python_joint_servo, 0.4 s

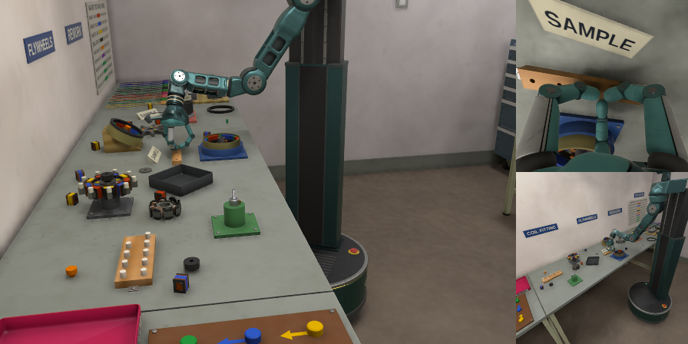R joints 59 27 74 37 -86 112, 379 -373 800, 0 0 -100, -98 -19 1, 10, tips 0 -13 137, 11 6 134, -12 7 136. Torso joints 671. Base. Camera 1841 517 1321, -87 -35 -34, -36 93 -2
arm.servo_j([1.030, 0.469, 1.287, 0.645, -1.496, 1.954])
arm.gripper.move(0.010)
arm.move_thumb(0.000, -0.013, 0.137)
arm.move_index(0.011, 0.006, 0.134)
arm.move_middle(-0.012, 0.007, 0.136)
torso.move(0.671)
base.move(0.000, 0.000, 0.000)

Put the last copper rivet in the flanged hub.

arm.servo_j([1.030, 0.466, 1.281, 0.647, -1.495, 1.952])
arm.gripper.move(0.000)
arm.move_thumb(0.000, -0.009, 0.134)
arm.move_index(0.006, 0.003, 0.132)
arm.move_middle(-0.005, 0.003, 0.132)
